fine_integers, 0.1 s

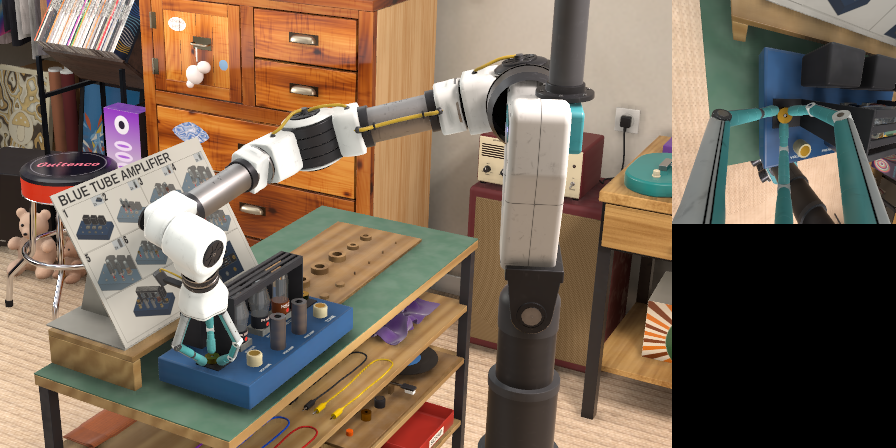R 547 10 75, 5 -42 -91, -75 -61 24, 18, tips 0 -15 199, 12 7 198, -15 8 199. Base. Camera 117 1662 992, 12 -92 -37, -99 -13 1
54673,984,7479,25100,-11274,3118,1818,0,-1545,19885,1192,670,19789,-1514,844,19902,0,0,0

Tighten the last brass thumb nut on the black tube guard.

54676,851,7480,22112,-15979,2345,222,0,-764,19653,692,370,19689,-615,344,19602,-1,12,-1
